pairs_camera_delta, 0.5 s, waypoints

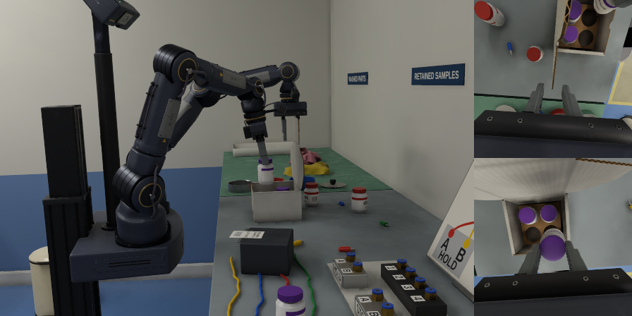R 86 4 1498, 21 97 15, 1 15 -99, 41. L 188 -73 1666, 4 100 9, -100 4 -1, 30. Base. Camera 429, -4 -99 -15

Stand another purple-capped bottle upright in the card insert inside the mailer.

R: position x=+1 y=+0 z=+6 rotation rx=+0.4 ry=+0.0 rz=-0.2 grip=-3 | L: position x=+0 y=+0 z=-1 rotation rx=-0.3 ry=-0.4 rz=-0.2 | base forward=+0 left=+1 turn_left=+0.0
